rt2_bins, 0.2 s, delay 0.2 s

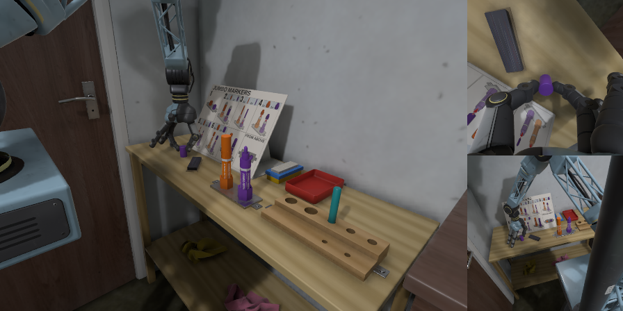R 635 387 844, 0 0 -100, -56 83 0, 21, tips 0 -22 175, 30 117 163, 0 22 177, -30 112 168. Camera 134 -455 1179, 63 69 -36, 74 -67 1

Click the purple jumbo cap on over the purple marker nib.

0 128 116 157 128 128 132 244 128 128 128 128 124 130 128 128 128 128 127 128
